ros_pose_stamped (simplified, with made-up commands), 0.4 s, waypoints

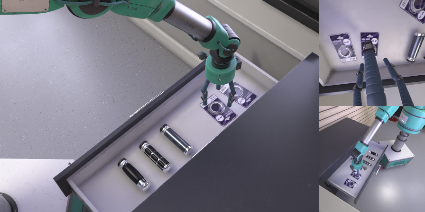R 813 410 81, -1 -1 -100, -8 -100 1, 84. Camera 726 -460 1307, -8 56 -82, 100 5 -7
pose: {position: {x: 0.8129, y: 0.4103, z: 0.0812}, orientation: {x: 0.999, y: -0.043, z: -0.005, w: 0.005}}
gripper: {position: 0.0841}

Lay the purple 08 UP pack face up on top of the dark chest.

pose: {position: {x: 0.8110, y: 0.4185, z: 0.0163}, orientation: {x: 0.999, y: -0.042, z: 0.000, w: 0.001}}
